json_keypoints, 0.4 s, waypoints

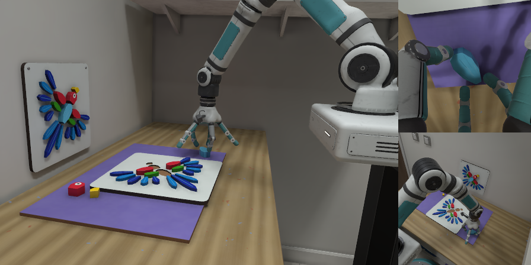R 497 -251 51, 0 0 -100, 49 -87 0, 62, tips 0 -39 147, 112 -36 130, 23 32 147, -23 32 147, -110 -35 132. Base. Camera 335 817 350, 17 -96 -23, -98 -18 5
{"arm": {"points": [496.9, -251.0, 170.5, 476.5, -215.3, 50.5, 516.8, -287.1, 50.6], "thumb": [0.0, -39.0, 146.9], "index": [112.1, -36.4, 129.7], "middle": [23.1, 31.7, 147.1], "ring": [-23.0, 31.9, 146.8], "little": [-109.6, -35.5, 132.2]}, "base": [0.0, 0.0, 0.000]}

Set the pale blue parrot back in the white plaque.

{"arm": {"points": [496.6, -251.1, 154.5, 476.3, -215.3, 34.5, 516.5, -287.1, 34.5], "thumb": [0.0, -38.5, 146.9], "index": [112.1, -36.3, 129.6], "middle": [22.8, 31.3, 147.1], "ring": [-22.8, 32.2, 146.7], "little": [-113.1, -36.5, 128.7]}, "base": [-0.1, 0.1, 0.000]}
